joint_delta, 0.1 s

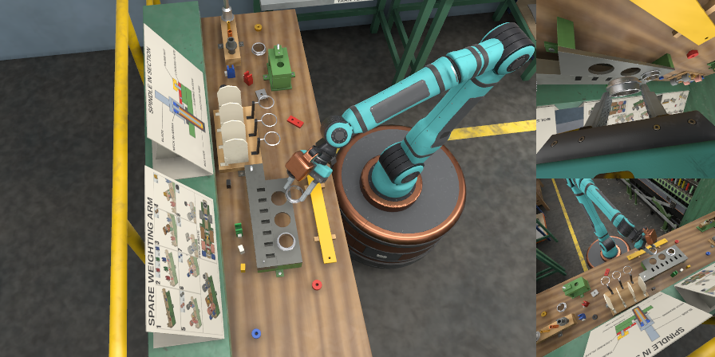R joints 9 -22 130 44 30 -57, 580 -7 944, 76 23 -61, -29 96 0, 52. Camera 975 459 2227, -24 -38 -89, -85 53 0

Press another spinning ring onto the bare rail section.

R454551471504460514490
